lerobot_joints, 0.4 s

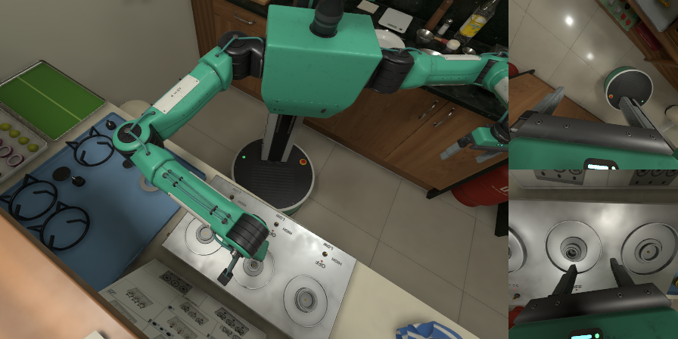R joints 83 36 -82 93 84 -95 73, 626 -174 130, 0 -1 -100, -28 -96 1, 65. L joints 103 105 -81 130 -78 109 -153, 312 505 244, 0 0 -100, 0 -100 0, 110. Torso joints 608. Base. Camera 727 -186 833, -46 4 -89, -6 100 7
{"right_j1.pos": 83.4, "right_j2.pos": 36.3, "right_j3.pos": -81.9, "right_j4.pos": 93.5, "right_j5.pos": 84.5, "right_j6.pos": -94.9, "right_j7.pos": 73.0, "right_grip.pos": 59, "left_j1.pos": 102.9, "left_j2.pos": 104.9, "left_j3.pos": -80.8, "left_j4.pos": 129.8, "left_j5.pos": -78.4, "left_j6.pos": 108.6, "left_j7.pos": -153.5, "left_grip.pos": 100, "t1.pos": 608.0, "forward.pos": 0.0, "left.pos": 0.0, "turn_left.pos": 0.0}

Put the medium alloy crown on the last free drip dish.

{"right_j1.pos": 81.7, "right_j2.pos": 51.1, "right_j3.pos": -81.2, "right_j4.pos": 108.9, "right_j5.pos": 86.0, "right_j6.pos": -94.3, "right_j7.pos": 74.2, "right_grip.pos": 59, "left_j1.pos": 102.8, "left_j2.pos": 104.9, "left_j3.pos": -80.9, "left_j4.pos": 129.7, "left_j5.pos": -78.5, "left_j6.pos": 108.5, "left_j7.pos": -153.6, "left_grip.pos": 100, "t1.pos": 608.7, "forward.pos": 0.0, "left.pos": 0.0, "turn_left.pos": 0.0}
